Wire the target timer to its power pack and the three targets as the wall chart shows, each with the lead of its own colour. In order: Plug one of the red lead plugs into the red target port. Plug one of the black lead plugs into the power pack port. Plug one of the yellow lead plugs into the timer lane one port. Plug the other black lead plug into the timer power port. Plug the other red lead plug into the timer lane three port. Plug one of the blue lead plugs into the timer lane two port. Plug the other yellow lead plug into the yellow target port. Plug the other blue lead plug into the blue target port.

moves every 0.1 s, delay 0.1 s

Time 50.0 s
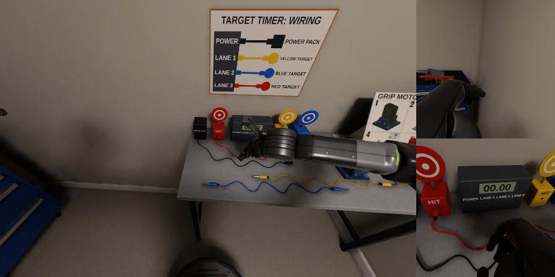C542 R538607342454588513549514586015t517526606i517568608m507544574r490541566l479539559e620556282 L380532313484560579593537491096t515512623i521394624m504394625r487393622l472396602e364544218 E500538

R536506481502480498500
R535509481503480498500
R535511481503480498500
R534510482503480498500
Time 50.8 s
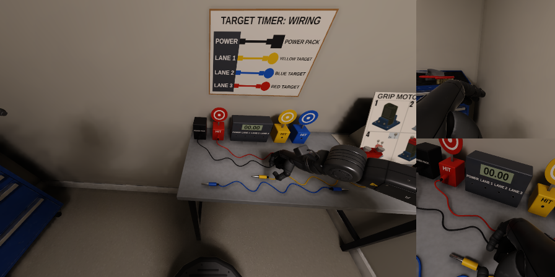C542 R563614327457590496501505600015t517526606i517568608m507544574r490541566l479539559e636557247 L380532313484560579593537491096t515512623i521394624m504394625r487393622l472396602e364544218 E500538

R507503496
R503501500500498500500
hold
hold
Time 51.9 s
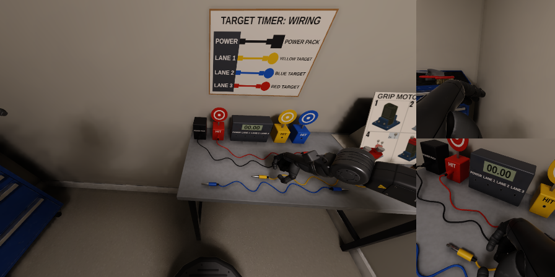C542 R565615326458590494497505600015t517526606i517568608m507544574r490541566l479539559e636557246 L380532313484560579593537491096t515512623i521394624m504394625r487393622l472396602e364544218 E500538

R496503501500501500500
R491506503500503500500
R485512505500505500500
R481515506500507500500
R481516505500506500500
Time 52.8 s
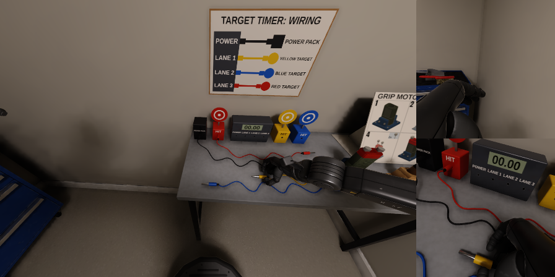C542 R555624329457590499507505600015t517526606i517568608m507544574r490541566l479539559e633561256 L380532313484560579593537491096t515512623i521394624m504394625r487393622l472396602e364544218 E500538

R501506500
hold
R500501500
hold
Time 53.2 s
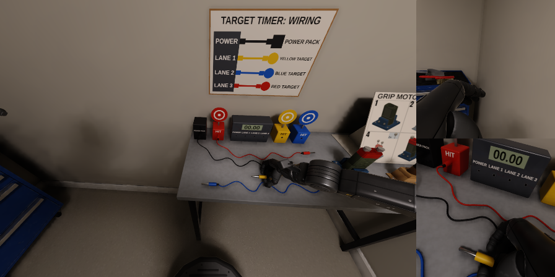C542 R555627329457590499507505600015t517526606i517568608m507544574r490541566l479539559e633562257 L380532313484560579593537491096t515512623i521394624m504394625r487393622l472396602e364544218 E500538

Rt501505500i501495500
hold
Rt500504500i500495500
Ri500495500
Rt500501500i501495500
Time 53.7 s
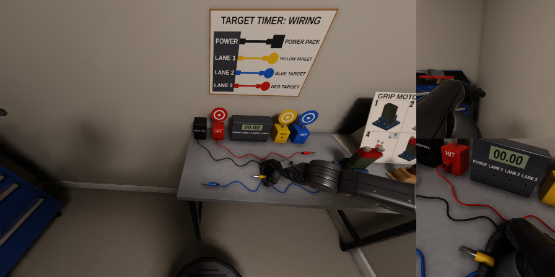C542 R555627329457590499507505600008t518530606i518563608m507544574r490541566l479539559e633562257 L380532313484560579593537491096t515512623i521394624m504394625r487393622l472396602e364544218 E500538

Rt500502500i501495500
Rt500503500i501495500
Rt500504500i500495500
Rt500502499i500497498
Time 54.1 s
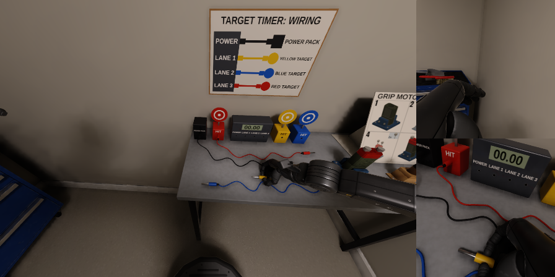C542 R555627329457590499507505600003t518532606i519557608m507544574r490541566l479539559e633562257 L380532313484560579593537491096t515512623i521394624m504394625r487393622l472396602e364544218 E500538

Rt501506497i501494496m500500498r500500498l500500498
Rt501510495i502490494m500500497r500500497
Rm500500497r500500497l501500497
R500500501m500500497r500500497
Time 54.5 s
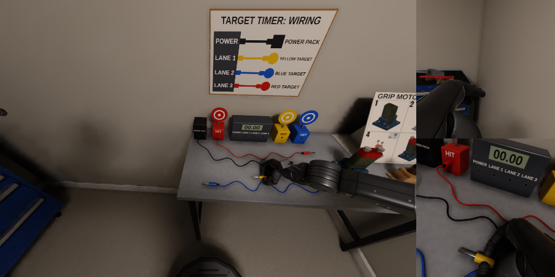C542 R555627329457590499507505600002t518534606i518556608m507544572r490541564l479539558e633562257 L380532313484560579593537491096t515512623i521394624m504394625r487393622l472396602e364544218 E500538

Rt500507497i501493496m500500497r500500497l501500498
Rt500504498i501495497m500500497r500500497l500500498
Rm500500497r500500497l500500498
Rm500500497l500500498
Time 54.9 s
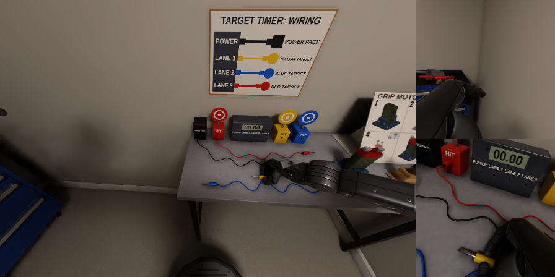C542 R555627329457590499507505600002t518534606i518556608m507544568r490540560l479539555e633562257 L380532313484560579593537491096t515512623i521394624m504394625r487393622l472396602e364544218 E500538

Rm500500497r500501498l500501498
R500496500
R499490501
R494485501m500501499r499501499l500501499
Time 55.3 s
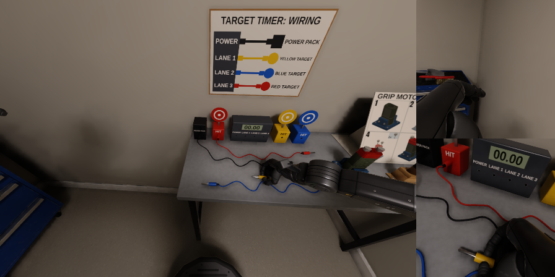C542 R555626329457590499507505600002t518534606i518557608m507544565r490541558l479540552e633561257 L380532313484560579593537491096t515512623i521394624m504394625r487393622l472396602e364544218 E500538

R486483502e496494511
R473487504
R463492506
R456498508
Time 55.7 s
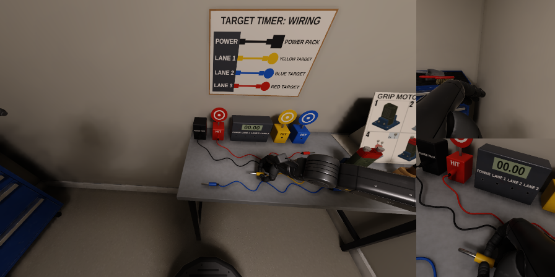C542 R550621330457590499507505600002t518534606i518557608m507545564r490542557l478541552e632560261 L380532313484560579593537491096t515512623i521394624m504394625r487393622l472396602e364544218 E500538

R453500510
R452502510e469508546
R452502510500501500500e466506545
R452501509
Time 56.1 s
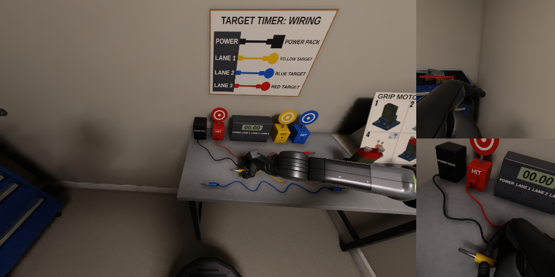C542 R529621333457590498507505600002t518534606i518557608m507545564r490542557l478541552e619563282 L380532313484560578593537491096t515512623i521394624m504394625r487393622l472396602e364544218 E500538

R452501509
R452501509
R453501509
R456503509
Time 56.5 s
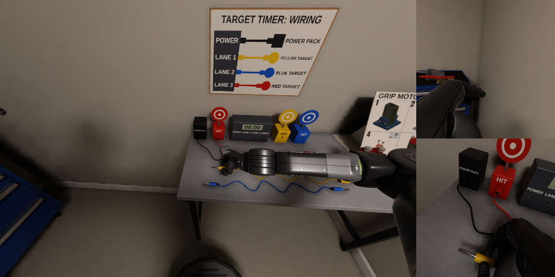C542 R513621337458591498508505600002t518534606i518557608m507545564r490542557l478541552e607566293 L380532312484560578593537491096t515512623i521394624m504394625r487393622l472396602e364544218 E500538

R461505508
R469507506
R476509504
R484508502
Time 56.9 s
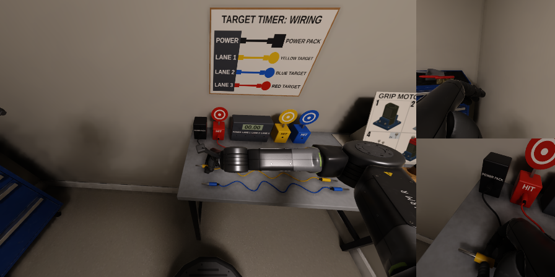C542 R497623340458591498508505600002t518534606i518557608m507545564r490542557l478541552e593569302 L380532312484560578593537491096t515512623i521394624m504394625r487393622l472396602e364544218 E500538

R489507502t500503498i501496498
R495503501t500501499i500499499
R498501500t500499500i500501500
Rt500498500i500501500
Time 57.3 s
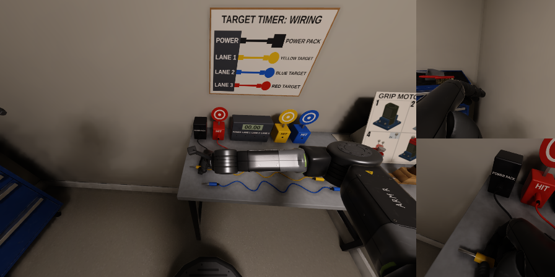C542 R491626341458591499508505600002t518534606i518557608m507545564r490542557l478541552e587571304 L380532312484560578593537491096t515512623i521394624m504394625r487393622l472396602e364544218 E500538

Rt500497500i500502499
Rt500497500
Rt500495501i499507500m500500502r500500501l500499501
Rt500498500i499506500m500499505r500500503l500499504
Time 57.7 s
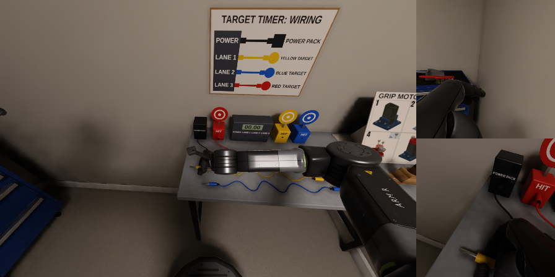C542 R491626341458591499508505600007t518530606i518560608m507545564r490542557l478541552e587571304 L380532312484560579593537491096t515512623i521394624m504394625r487393622l472396602e364544218 E500538

Rm500499507r500499503l500499503
Ri500501500m499499507r501497504l501498503
R501498500t500498500i500503500r501498504l501498503
R501494500t499498500m500500503r500499503
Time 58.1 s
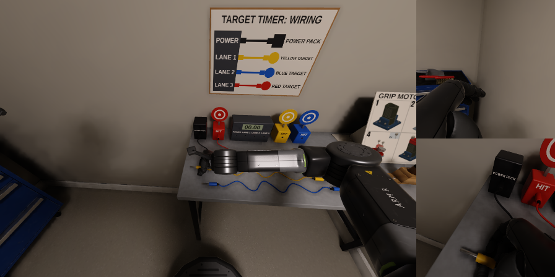C542 R491626341458591499508505600011t518528606i517565608m507544571r490540561l478539555e587571304 L380532312484560579593537491096t515512623i521394624m504394625r487393622l472396602e364544218 E500538

R502487499t499498500r500500502e501489501
R509480497m500500501r500500502l500500501
R517476494
R523478492r500501501l500501501
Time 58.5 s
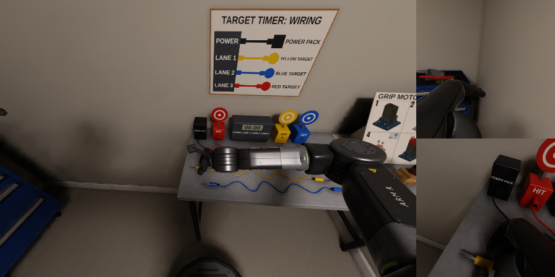C542 R493621340458591499508505600015t517526606i517568608m506544574r491539565l479538558e591567303 L380532313484560579593537491096t515512623i521394624m504394625r487393622l472396602e364544218 E500538

R523483491r500501501
R515491494l500501501
R507496497
hold
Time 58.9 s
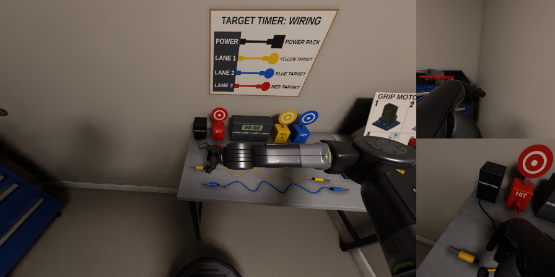C542 R500616338457590499508505600015t517526606i517568608m506544574r491540566l478539559e596564301 L380532313484560579593537491096t515512623i521394624m504394625r487393622l472396602e364544218 E500538

hold
hold
hold
hold
R502499500
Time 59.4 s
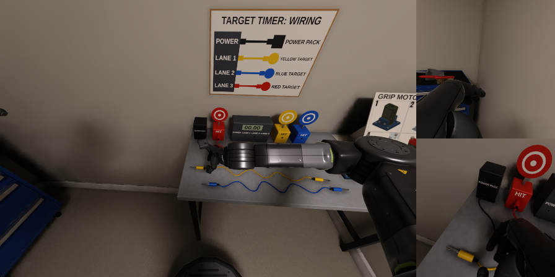C542 R500615337458591499508505600015t517526606i517568608m506544574r491540566l478539559e597564301 L380532313484560579593537491096t515512623i521394624m504394625r487393622l472396602e364544218 E500538

hold
hold
hold
R498503501
R493507503500501500500
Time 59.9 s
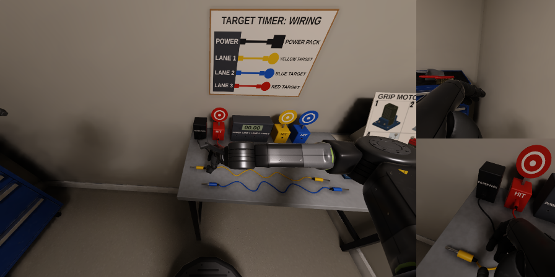C542 R500615337458591499508505600015t517526606i517568608m506544574r491540566l478539559e597564301 L380532313484560579593537491096t515512623i521394624m504394625r487393622l472396602e364544218 E500538

R487513505
R482517506500502500500
R483519506500502500500
R487517505500502500500
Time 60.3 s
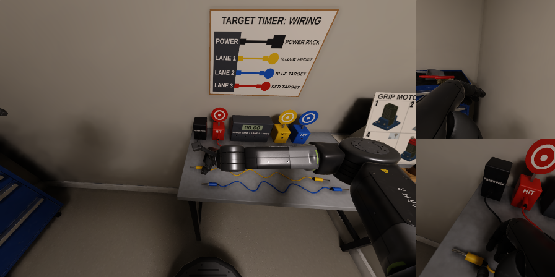C542 R494621339458591499510505599015t517526606i517568608m506544574r491540566l478539559e592567303 L380532313484560578593537491096t515512623i521394624m504394625r487393622l472396602e364544218 E500538

R494515503
R498512501t500503500i500497500
R501509500t500505500i500495500
R501505500i500495500
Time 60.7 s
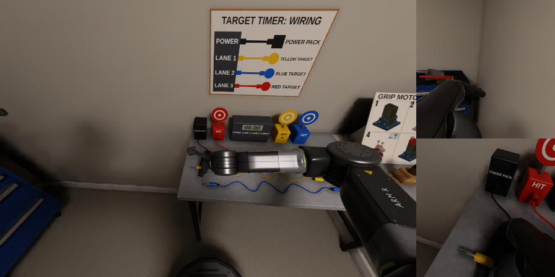C542 R492627341458591500511506599012t517528606i517566608m506544574r491540566l478539559e587571304 L380532313484560579593537491096t515512623i521394624m504394625r487393622l472396602e364544218 E500538

R501503499i501495500
Ri501495500
Rt500502500
Rt501503500i500496501
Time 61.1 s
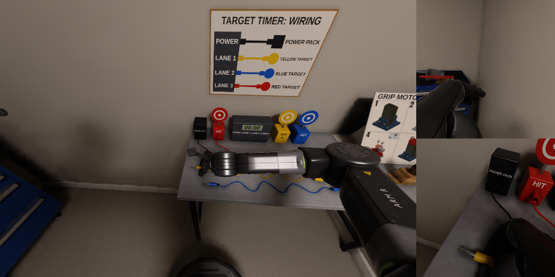C542 R492628341458591500511505599005t517532606i519560607m506543574r491540566l478539559e587572304 L380532313484560579593537491096t515512623i521394624m504394625r487393622l472396602e364544218 E500538

Rt501503500i500496501
Rt500499500i499500501
Rt500503498i500498498m500500499r500500499l501500499
Rt501507496i501495496m500500497r500500497l501500497
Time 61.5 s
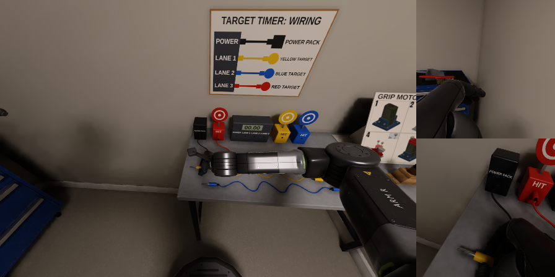C542 R492628341458591500511505599004t517532606i518558607m506543574r491540566l479539559e587572304 L380532313484560579593537491096t515512623i521394624m504394625r487393622l472396602e364544218 E500538

R501500499t501509495i501493496
R501496499t501507496m500500497r500500497l501500497
R502490500500502500500t500507497i501492498m500500497r499500497
R505483501500504501500t500504499i501495499m500500497l500500498
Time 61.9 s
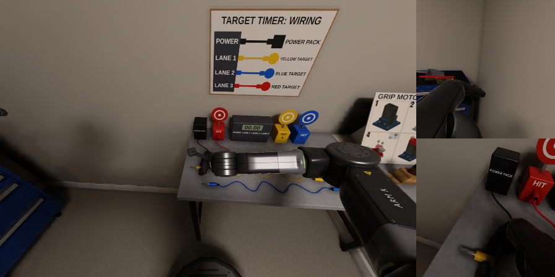C542 R492627341458591500511505599001t518535605i519558606m506544570r491540562l479539556e587572304 L380532313484560579593537491096t515512623i521394624m504394625r487393622l472396602e364544218 E500538

R511480503499508501500t500502499i500497499m500500497r500500497l500500498
R518481505498512502500m500500497l500500498
R524484507498516502500m500500497r500501497l500501498
R526486508498519502500i501496498m500500497
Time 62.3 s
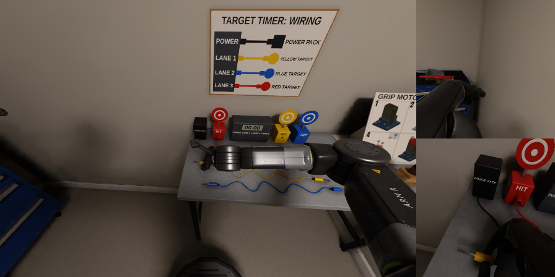C542 R497620342456590504524507597002t517534606i518558607m506544566r490540559l479539553e589569304 L380532313484560579593537491096t515512623i521394624m504394625r487393622l472396602e364544218 E500538

R528489508497520502500
R528492508497520502500m500501499r500501499l500501499
R530494509498520501500t500502499
R530495509498520501500r500502499
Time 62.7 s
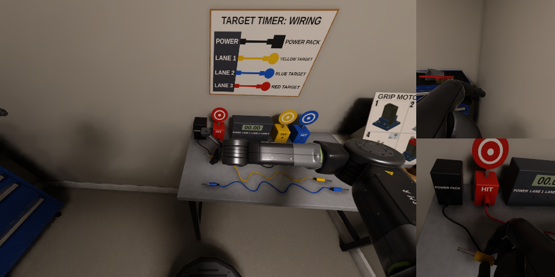C542 R507616346456589513549511587002t517534606i519558607m506544564r490541557l478541552e593568302 L380532313484560579593537491096t515512623i521394624m504394625r487393622l472396602e364544218 E500538

R530495509497520502500
R530496509497520502500
R529497509498520502500
R529499509498520502500
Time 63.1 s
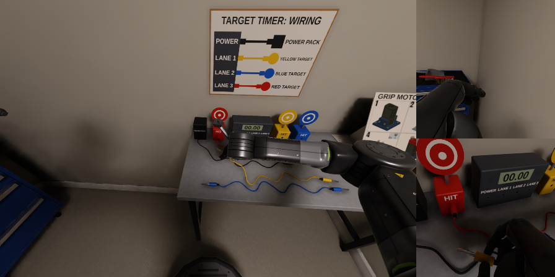C542 R519614350459588522570516569002t517534606i519558607m506545564r490543556l478541551e596567300 L380532313484560579593537491096t515512623i521394624m504394625r487393622l472396602e364544218 E500538

R530501509497521502500
R530502509497520502500
R529503509498520502500
R530503509498520501500
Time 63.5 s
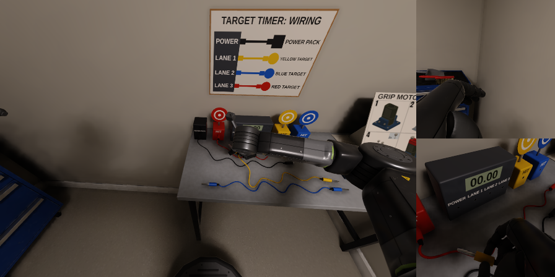C542 R532615354464588531588520544002t517534606i519558607m506545564r490543556l478541551e599568298 L380532313484560579593537491096t515512623i521394624m504394625r487393622l472396602e364544218 E500538

R529503509497520501500
R527503509498519502500
R523503507498516502500
R517502505499511501500
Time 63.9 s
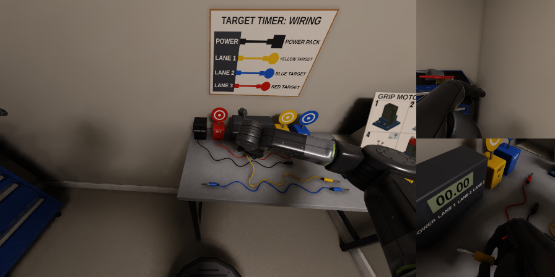C542 R542617358470588536595523521002t517534606i519558607m506545564r490543556l478541551e600569298 L380532313484560578593537491096t515512623i521394624m504394625r487393622l472396602e364544218 E500538

R510500503499506500500
R504499501500503500500
R502499500
hold
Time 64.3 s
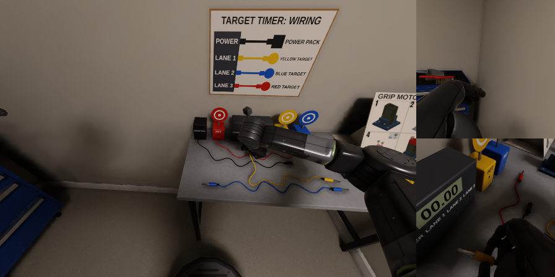C542 R545617359473589538596524513002t517534606i519558607m506545564r490543556l478541551e600569298 L380532313484560579593537491096t515512623i521394624m504394625r487393622l472396602e364544218 E500538

hold
R501500503500503500500
R501502507499506500500
R501503512499512500500
R501504516499515500500
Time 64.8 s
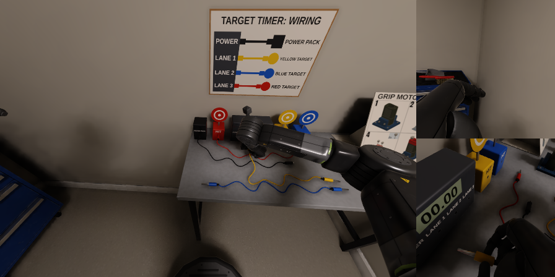C542 R546618362476589539597524505002t517534606i519558607m506545564r490543556l478541551e597570299 L380532313484560579593537491096t515512623i521394624m504394625r487393622l472396602e364544218 E500538

R501504518500515500500
R501503517500512500500
R502501514
R502500509
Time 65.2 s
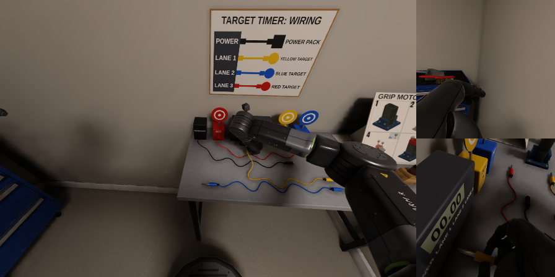C542 R546619368483589542596524489002t517534606i519558607m506545564r490543556l478541551e591570302 L380532313484560578593537491096t515512623i521394624m504394625r487393622l472396602e364544218 E500538

R502499505
hold
hold
hold
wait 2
